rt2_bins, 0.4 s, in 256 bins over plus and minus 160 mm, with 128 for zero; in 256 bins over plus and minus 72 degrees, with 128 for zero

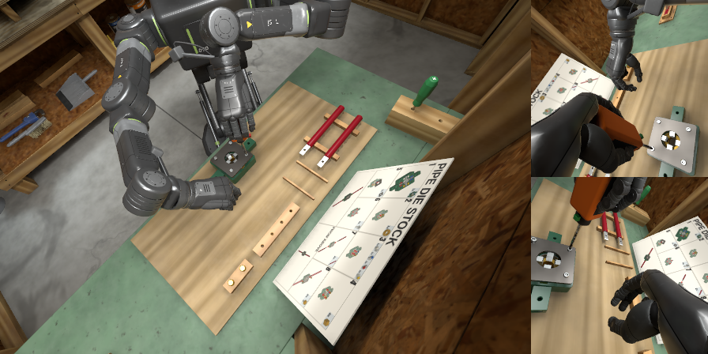R 671 -132 129, 0 0 -100, 1 100 0, 15, tips 15 32 124, 24 62 125, 6 62 125, -10 40 66, -22 39 59. L 530 -37 213, 1 0 -100, -97 24 -1, 35, tips 16 -22 124, 21 -72 125, 4 -73 125, -12 -69 121, -28 -68 109. Base. Camera 933 -42 742, -41 5 -91, 34 93 -10

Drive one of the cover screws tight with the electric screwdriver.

0 128 128 128 128 128 128 215 128 128 128 128 128 128 128 128 128 128 128 128 128 128 128 128 128 128 128 128 128 199 128 128 128 128 128 128 128 128 128 128 128 128 128 128 128 128 128 128
